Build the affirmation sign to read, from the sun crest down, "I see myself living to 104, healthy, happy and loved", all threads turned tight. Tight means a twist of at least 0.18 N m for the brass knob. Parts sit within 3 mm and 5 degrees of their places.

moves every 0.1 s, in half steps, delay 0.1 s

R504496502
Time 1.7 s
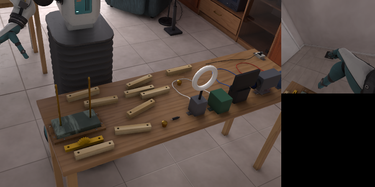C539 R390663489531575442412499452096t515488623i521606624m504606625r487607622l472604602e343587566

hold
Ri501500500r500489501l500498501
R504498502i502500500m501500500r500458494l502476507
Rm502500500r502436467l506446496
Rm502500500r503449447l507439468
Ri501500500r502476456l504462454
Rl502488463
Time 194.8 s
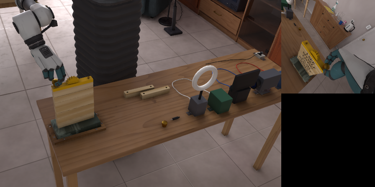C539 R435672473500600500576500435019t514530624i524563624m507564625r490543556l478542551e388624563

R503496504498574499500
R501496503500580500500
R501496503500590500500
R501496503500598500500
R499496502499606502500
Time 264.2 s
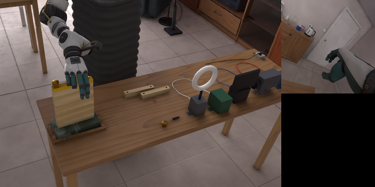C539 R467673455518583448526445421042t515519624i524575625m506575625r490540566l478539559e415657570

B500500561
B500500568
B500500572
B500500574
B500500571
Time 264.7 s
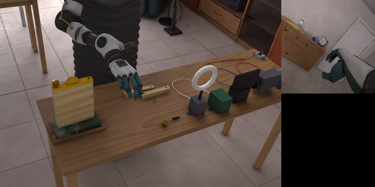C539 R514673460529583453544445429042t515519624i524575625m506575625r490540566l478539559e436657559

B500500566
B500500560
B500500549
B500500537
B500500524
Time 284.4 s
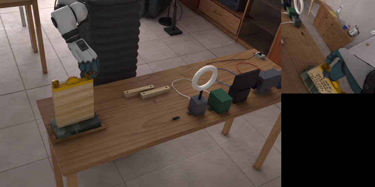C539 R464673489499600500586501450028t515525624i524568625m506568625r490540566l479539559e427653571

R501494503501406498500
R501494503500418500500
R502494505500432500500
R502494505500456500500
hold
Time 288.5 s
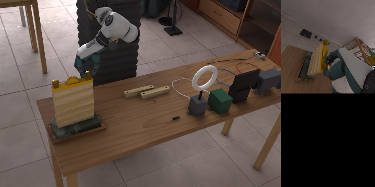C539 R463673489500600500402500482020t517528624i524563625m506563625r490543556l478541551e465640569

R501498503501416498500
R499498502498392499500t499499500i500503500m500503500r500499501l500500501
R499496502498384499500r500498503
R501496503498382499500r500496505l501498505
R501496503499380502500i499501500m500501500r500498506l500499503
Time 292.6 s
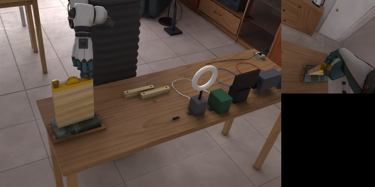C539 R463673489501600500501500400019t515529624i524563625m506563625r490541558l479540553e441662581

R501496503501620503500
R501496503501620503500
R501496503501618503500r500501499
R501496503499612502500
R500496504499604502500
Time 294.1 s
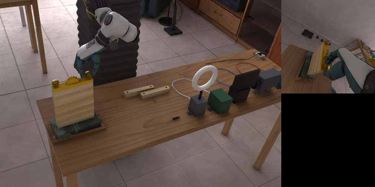C539 R464673489500600501405501470025t515526624i524566625m507566625r490542556l478541551e464643571

R500498504500396500500i500503500r500499502l500499501
R500496504498386499500r500499506l500498505
R501496503498382499500l500499504
R501496503497382501500l501499503
R501496503499382502500r500500502l501500502
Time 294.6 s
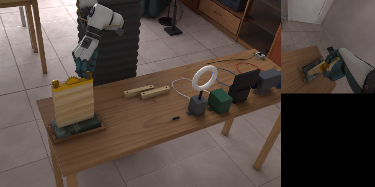C539 R463673489501600500460501408029t515524624i524569625m507569625r490541561l478540555e455658581

R501496503500380500500r500500502
R502496501501380498500r500500502l500500502
R501496503501380498500r500500502
R501496503501380498500r500500502l500500502
R501494503501380498500r500500502
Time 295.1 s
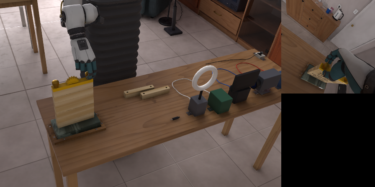C539 R463673489499600500566501425029t515524624i524569625m507569625r490541565l478539558e429658576

R501496503501382498500l500500502
R501494503501386498500
R501494503501398498500
R501494503501414498500
R501496503500424500500
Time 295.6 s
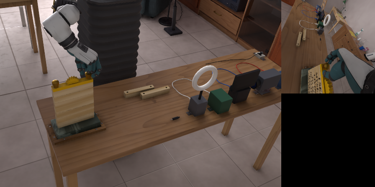C539 R463673489500600500600500499029t515524624i524569625m507569625r490541566l478539559e429644564

R502494505500444500500
R502494505500470500500
R500494504500490500500
R500496504
R500496504
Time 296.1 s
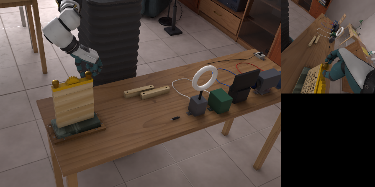C539 R464673489500600500595500532029t515524624i524569625m507569625r490541566l478539559e437631556

Rt500506500i500496500m500496500
hold
R503496504500502500500i500495500m500496500
Rt501500500i499495500m500495500
R502496505500504500500i499495500
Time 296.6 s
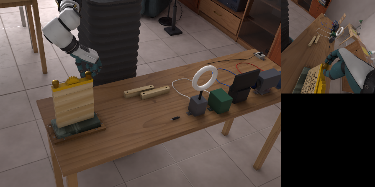C539 R464673489500600501595500531022t515528625i524564625m507565625r490541566l478539559e437631556

R502496505498506499500t500502499i499500500m499500500
R500496504500514500500t500509498i500499499m499499499r500500499l501500499
R498496504499538502500t501515496i500497498m500497498r500500497l501500497
R500496504499562502500t502517495i499494498m500494497
R502496505498580499500t502515496i499493498r500500497
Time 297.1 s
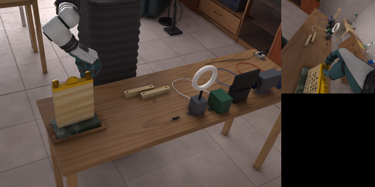C539 R463673489499600500599501513019t514529624i524563625m506564625r490541564l479539558e434636559

R502496505500594500500m500493497r500500497l500500498
R503496504500608500500l501500498
R503496504500616500500t503513496r500500497l501501498
R503496504498618499500r500500497l500501498
R503496504498620499500
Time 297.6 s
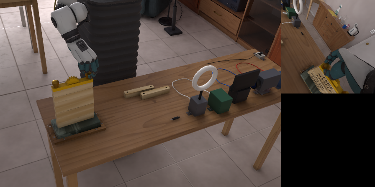C539 R463673489500600501574500433019t513530624i524563625m507564625r490540560l479540554e427655573

R503496504500620500500t504513496r500501497l500500498
R503496504501620503500
R503496504501618503500t504513497l500501498
R503496504501618503500
R503496504501620503500r499501499
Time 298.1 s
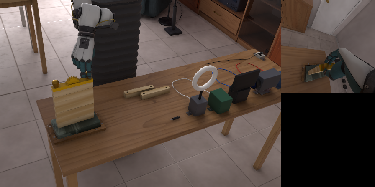C539 R464673489501600500481500402019t514530624i524563625m507564625r491541557l479541552e446661582

R503496504501620503500
R503496504501618503500
R503496504501614503500
R503496504501604503500
R500494504501568503500
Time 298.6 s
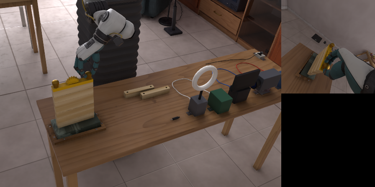C539 R464673489500600500407500463019t515530624i524564625m507564625r490542556l478541551e463648574

hold
R500494504500506500500
hold
hold
Rt501507498i499496499m499497499
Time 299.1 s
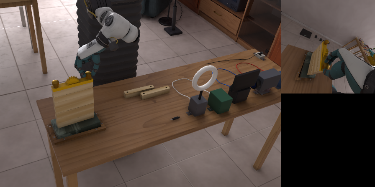C539 R464673489500600500401500483019t516530624i524564625m507564625r490542556l478541551e465640569

R500496504500496500500t500501500i500499500m500499500
R500496504500494500500t500498500i500502500m500502500
R500496504500484500500t500496500i500504500m501504500
R501496503500452500500m500504500
R501498503500418500500m500502500
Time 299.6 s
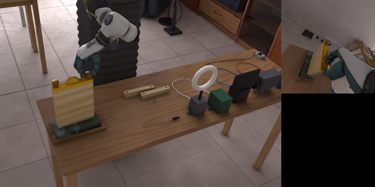C539 R464673489500600501405500469026t516526624i525567625m507567625r490542556l478541551e464644572

R501498503498394499500m500501500r500498503l501498502
R500496504498386499500m500501500r500498506l500498505
R500496504500382500500t499499500i499501500r500500505l501498505
R501496503500380500500r500500503l500500503
R500496500500382500500r500500502l500500502
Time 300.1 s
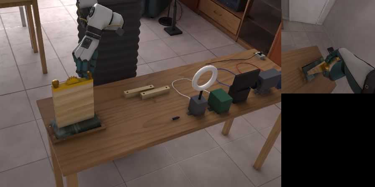C539 R464673489500600501462501408028t515525624i524569625m507569625r490541562l479539556e455658581

R502496501498382499500r500500502l500500502
R501496503498380499500r500500502l501499502
R503496504500380500500r500500502l501500502
R501494503501382498500r500500502
R501494503501382498500r500500502
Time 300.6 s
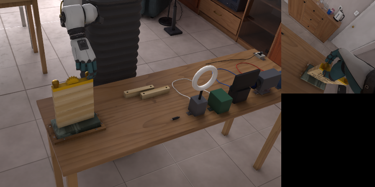C539 R464673489499600500567500426029t515525624i524569625m507569625r490540565l479539559e429658576

R499496502501384498500
R501496503501386498500
R501494503501398498500
R501494503501414498500
R501494503500426500500
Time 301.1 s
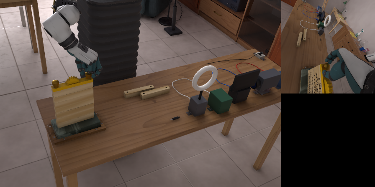C539 R464673489500600500600500501029t515525624i524569625m507569625r490540566l479539559e429644563

R502494505500448500500
R502494505500474500500
hold
hold
hold
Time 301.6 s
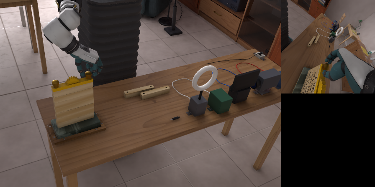C539 R464673489500600500595500531029t515525624i524569625m507569625r490540566l479539559e436632556

hold
Rt500503500i500498500m500498500
Rt500505500i500495500m500495500
R500496504500502500500t500505500
R500496504500504500500t500500499i500495500m500495500
R500496504500506500500t500499500i500495500m500495500
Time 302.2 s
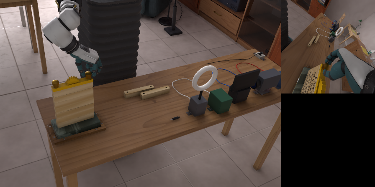C539 R464673489500600500595500530023t515527625i524565625m507565625r490540566l479539559e436632556

R500496504500514500500i500495500m499500500
R499496502499538502500t501505499i500499499m499499499
R498498504499562502500t501510498i499497498m499497498r500500498l500500499
R498498504500580500500t502515496i499494497m500493497r500500497l500500497
R500496504498594499500i499493498l501500497
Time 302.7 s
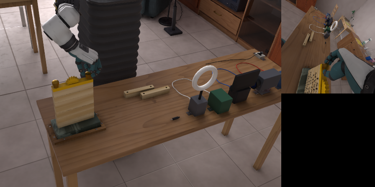C539 R464673489499600500600501506020t515528624i524563625m506564625r490540566l479539559e431640561

R501496503500606500500i499492498r500500497
R503496504500614500500i498492498r500500497l501501498
R503496504500616500500t501511497l500500498
R501496503498618499500r500500497l500500498
R501496503499618502500l500500498
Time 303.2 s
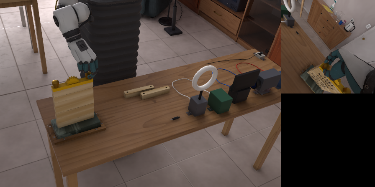C539 R464673489500600501559500419019t514530624i524563625m506564625r490540561l479540555e432660578

R501496503499620502500
R501496503501620503500t502511497r500501497l500501498
R501496503501620503500
R500496504501620503500
R500496504499618502500
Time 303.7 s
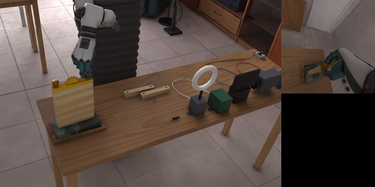C539 R464673489501600501471501404019t515529624i524563625m506563625r490541557l479540552e451660581

R500496504499616502500r499501499l500501499
R500496504499610502500
R500496504500602500500
R500494504500568500500t501512497r500502499
R500494504500530500500
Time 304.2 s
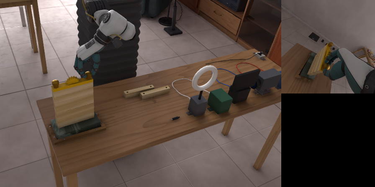C539 R464673489500600500403500476019t515529624i524563625m506563625r490542556l478541551e465641570

hold
hold
R500496504t501510497i499494498m500495498
R500496504500498500500t500504499i500498499m500498499
R500496504500494500500t500499500i500501500m500501500
R500496504500484500500t500497500i500503500m500503500
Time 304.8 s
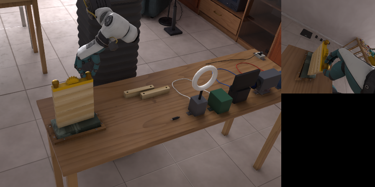C539 R464673489500600500402500482019t515529624i524563625m506563625r490543556l478542551e465641569

R501496503500452500500t500496500i500504500m500504500
R501496503500416500500
R501496503500394500500t500499500i500503500r500499502l500499501
R498496504500386500500m500502500r500498504l500499504
R499496502500382500500i499501500r500497505l500499503
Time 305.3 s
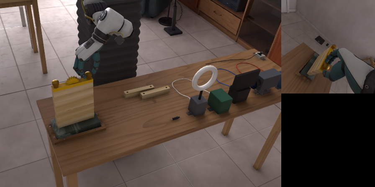C539 R464673489501600501428501430028t515525624i524568625m506567625r490543557l478541551e458655579

R501498503497380501500r500499506l501499505
R502496501498382499500r500499503
R503496504500380500500r500500502l500500503
R503496504500380500500r500500502l500500502
R503498504500382500500r500500502
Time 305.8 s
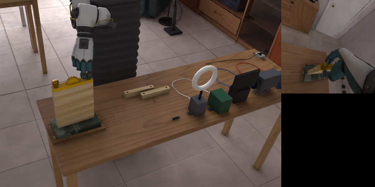C539 R463673489500600500512500401029t515525624i523569625m506569625r490540563l478540557e442662581

R501496503501382498500r500500502
R501494503501382498500r500500502l501500501
R501496503501384498500
R501494503502386496500
R501494503504398497500l500499501
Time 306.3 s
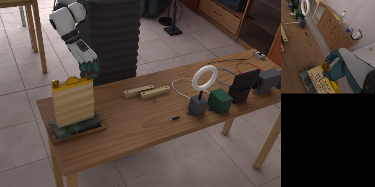C539 R463674489499600499594501467029t515525624i523569625m506569625r490540566l479540559e427648567

R501494503501414498500
R503496504500424500500
R502494505500448500500
R502492505500474500500
hold
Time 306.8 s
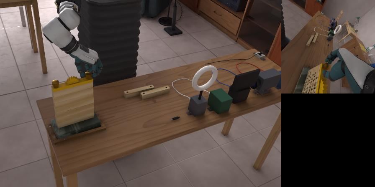C539 R464673489500600500596500528029t515525624i523569625m506569625r490540566l479539560e436633557

hold
hold
hold
Rt500501500i500498500m500498500
R501496503500502500500t500504500i500495500m500496500
Rm500496500
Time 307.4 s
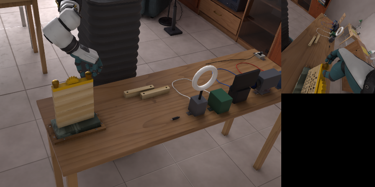C539 R464673489500600500595500531028t515525624i523568625m506569625r490540566l479539560e437631556

R500496504500504500500t500504500i500495500m500496500
R500496504498506499500t500499500i500495500m500496500
R500498504500514500500i501500500m500496500
R501498503499538502500t500503499i500499499m500500499
R500498504499562502500t501509498i499496498m500497498r500500498l500501498
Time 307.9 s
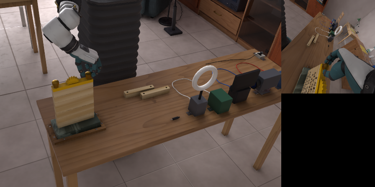C539 R464673489500600500597500523022t515526624i524563626m507563625r490540566l479539560e434636559

R500496504500580500500t501514497i498493498m499495498r500500497l501500497
R500496504498594499500t502514497i499493498m499494498l501501497
R501496503498606499500r500500497l501501497
R503496504500614500500i499492498m500494498r500500497
R503496504500618500500l500500498
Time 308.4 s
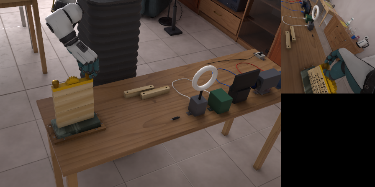C539 R463673489499600500591500458019t514530624i524563625m506564625r490540563l479540557e426652570

R503496504500618500500r500500497l500500498
R501496503500618500500
R501496503500620500500r500501497l500501498
R501496503499618502500
R501496503501620503500
